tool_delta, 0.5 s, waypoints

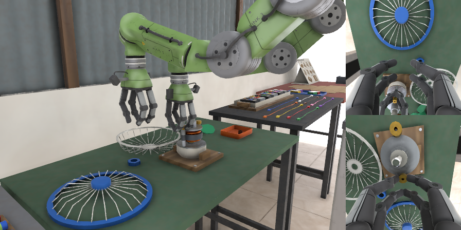R 20 250 868, 0 100 0, 68 0 -74, 11, tips 18 -14 145, 18 13 145, -18 4 146, -18 -5 145. L -106 194 769, 0 100 0, -75 0 67, 27, tips 19 22 147, 18 -22 147, -18 -22 147, -18 22 147. Base. Camera 1143, 0 23 97, 100 1 0

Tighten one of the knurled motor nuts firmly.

R502494500500500543489t501531481i500459471m500457464r500540467 L500500500500500500501t500500500i500500500m500500500r500500500 B500500500
